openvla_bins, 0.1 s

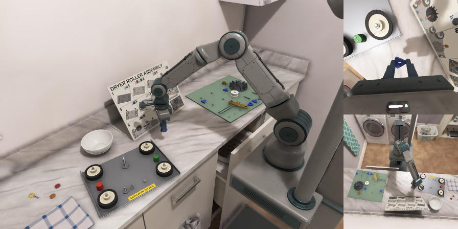R -42 62 1167, 5 81 59, -28 -56 78, 30. Base. Camera 821, -4 -81 -59

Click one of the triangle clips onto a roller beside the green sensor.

115 136 118 127 117 121 0 128 128 128
